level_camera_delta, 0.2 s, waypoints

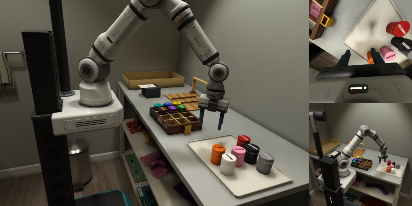R 245 377 761, 0 100 0, 92 0 -39, 64. Base. Camera 497, 1 36 93, 100 -4 0

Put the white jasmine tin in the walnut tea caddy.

R515500443499500500500 B500500500
